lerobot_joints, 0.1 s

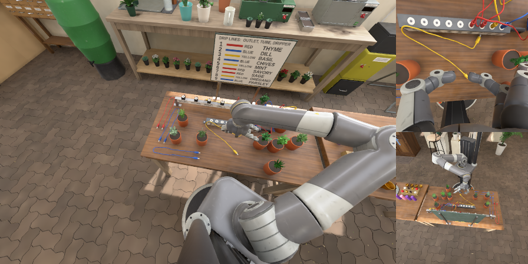R joints 30 69 86 132 116 -92 18, 439 233 160, 26 -1 -97, 38 -92 11, 24, tips 0 -25 158, 30 123 159, 0 22 160, -30 125 157. Torso joints 747. Base. Head 35 61. Camera -6 194 858, 40 28 -87, 57 -82 0
{"j1.pos": 29.5, "j2.pos": 68.7, "j3.pos": 86.4, "j4.pos": 131.9, "j5.pos": 116.4, "j6.pos": -92.0, "j7.pos": 17.6, "grip.pos": 16, "thumb_x.pos": 0.0, "thumb_y.pos": -25.3, "thumb_z.pos": 158.2, "index_x.pos": 30.3, "index_y.pos": 122.8, "index_z.pos": 158.7, "middle_x.pos": 0.0, "middle_y.pos": 22.3, "middle_z.pos": 160.1, "ring_x.pos": -30.3, "ring_y.pos": 124.6, "ring_z.pos": 156.8, "t1.pos": 746.7, "forward.pos": 0.0, "left.pos": 0.0, "turn_left.pos": 0.0, "pan.pos": 35.1, "tilt.pos": 60.8}

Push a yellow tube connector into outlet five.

{"j1.pos": 29.6, "j2.pos": 70.2, "j3.pos": 85.9, "j4.pos": 129.9, "j5.pos": 120.9, "j6.pos": -93.5, "j7.pos": 9.0, "grip.pos": 16, "thumb_x.pos": 0.0, "thumb_y.pos": -25.2, "thumb_z.pos": 158.3, "index_x.pos": 30.3, "index_y.pos": 125.4, "index_z.pos": 156.2, "middle_x.pos": 0.0, "middle_y.pos": 22.4, "middle_z.pos": 160.0, "ring_x.pos": -30.3, "ring_y.pos": 124.2, "ring_z.pos": 156.7, "t1.pos": 746.7, "forward.pos": 0.1, "left.pos": 0.0, "turn_left.pos": 0.0, "pan.pos": 35.1, "tilt.pos": 60.8}
